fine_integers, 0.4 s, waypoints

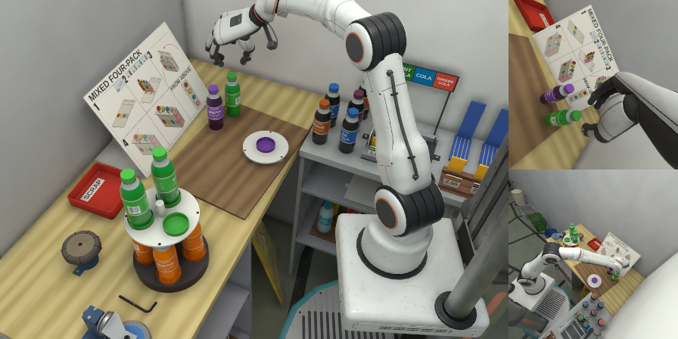R 503 -602 233, 4 -34 -94, 100 2 3, 50, tips 21 31 177, 34 102 178, 9 102 178, -14 57 94, -30 55 85. Camera 361 670 1125, 4 -67 -74, -100 -6 0
50297,-60198,23344,19985,20358,-3195,4962,2068,3119,17697,3357,10195,17777,880,10228,17795,-1386,5693,9402,-3042,5507,8464

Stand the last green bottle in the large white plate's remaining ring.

50303,-60374,21394,19911,20301,-3265,4975,2084,3111,17695,3355,10238,17850,877,10268,17791,-1392,5693,9430,-2978,5522,8400
